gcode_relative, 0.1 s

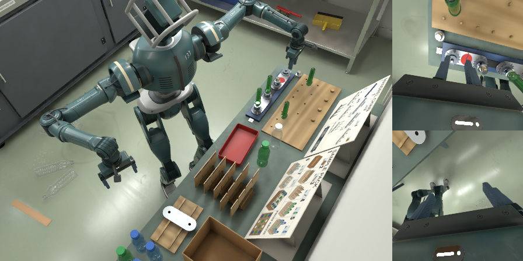R 356 -419 199, 0 0 -100, 0 -100 0, 110. L 230 611 126, 0 1 -100, 34 -94 -1, 34. Base. Camera 1092 -471 1350, -52 29 -80, 55 83 -6

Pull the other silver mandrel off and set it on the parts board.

T2 G91 G1 X0.8 Y-22.4 Z1.7
